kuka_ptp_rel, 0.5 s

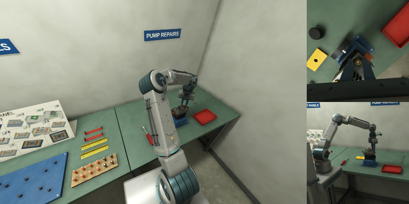R joints -5 48 -66 95 46 69 146, 485 -318 176, -1 -1 -100, -61 -79 1, 21. Torso joints 556. Base. Head -20 41. Camera 3 121 726, 71 -26 -66, -35 -94 0

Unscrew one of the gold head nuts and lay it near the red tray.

PTP_REL {A1 -0.12, A2 0.02, A3 -0.05, A4 0.08, A5 -0.02, A6 -0.08, A7 0.76}
GRIP(0.0)
